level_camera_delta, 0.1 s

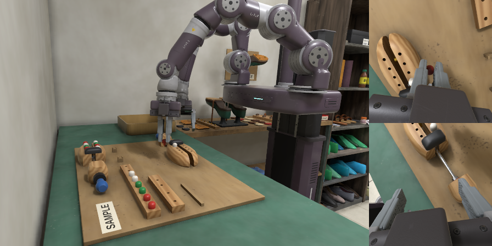R -9 211 967, 4 77 -64, -100 1 -5, 94. L -60 206 766, -2 99 -14, -100 -1 10, 15. Base. Camera 298, 1 19 98, 100 -3 0

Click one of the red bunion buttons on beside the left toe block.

R500500500500500500500 L541493536499463498486 B500500500
